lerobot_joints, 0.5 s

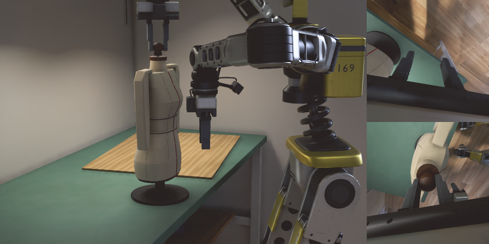R joints 143 -2 -128 71 -28 83 132, 435 15 431, 0 0 -100, -99 -14 0, 28. L joints 103 59 -107 133 -89 81 -107, 320 200 206, 0 0 -100, 0 100 0, 52. Torso joints 454. Base. Camera 428 1486 524, -4 -98 -20, -100 4 0
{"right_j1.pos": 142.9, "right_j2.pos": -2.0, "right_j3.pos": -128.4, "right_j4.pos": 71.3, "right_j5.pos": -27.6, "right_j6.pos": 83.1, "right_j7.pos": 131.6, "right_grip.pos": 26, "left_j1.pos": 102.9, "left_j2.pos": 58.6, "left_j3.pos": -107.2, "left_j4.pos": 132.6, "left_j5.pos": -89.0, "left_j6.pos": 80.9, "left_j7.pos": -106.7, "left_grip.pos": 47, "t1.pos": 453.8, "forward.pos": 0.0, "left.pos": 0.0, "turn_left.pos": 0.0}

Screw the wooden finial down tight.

{"right_j1.pos": 142.1, "right_j2.pos": -1.1, "right_j3.pos": -127.0, "right_j4.pos": 71.5, "right_j5.pos": -29.2, "right_j6.pos": 83.6, "right_j7.pos": 126.0, "right_grip.pos": 40, "left_j1.pos": 102.9, "left_j2.pos": 58.5, "left_j3.pos": -107.2, "left_j4.pos": 132.6, "left_j5.pos": -89.0, "left_j6.pos": 80.9, "left_j7.pos": -106.7, "left_grip.pos": 47, "t1.pos": 453.8, "forward.pos": 0.0, "left.pos": 0.0, "turn_left.pos": 0.0}
